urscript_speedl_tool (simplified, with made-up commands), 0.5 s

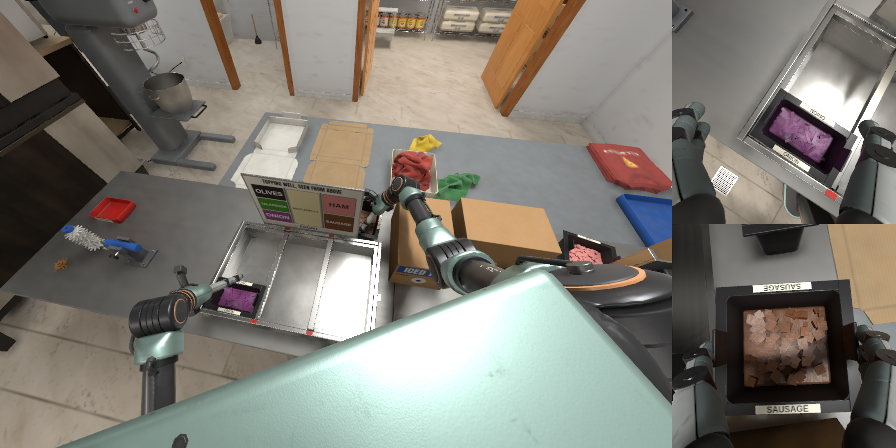R 112 747 540, -49 86 14, 28 0 96, 126, tips 0 -82 141, 12 81 142, -12 83 140. L -374 651 213, -17 84 51, 95 -1 32, 126, tips 0 89 136, 12 -88 137, -12 -88 138. Base. Camera 1689, 0 83 55, 100 0 0

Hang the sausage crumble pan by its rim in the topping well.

right: speedl(in_tool([0.053, 0.019, -0.093, -0.05, 0.00, 0.07]), a=5)
right: rq_move(0)
right: set_thumb([0.000, 0.000, 0.000])
right: set_index([0.000, 0.000, 0.000])
right: set_middle([0.000, 0.000, 0.000])
left: speedl(in_tool([0.000, 0.000, 0.000, 0.00, 0.00, 0.00]), a=5)
left: rq_move(0)
left: set_thumb([0.000, 0.000, 0.000])
left: set_index([0.000, 0.000, 0.000])
left: set_middle([0.000, 0.000, 0.000])
set_base([0.000, 0.000, 0.000])
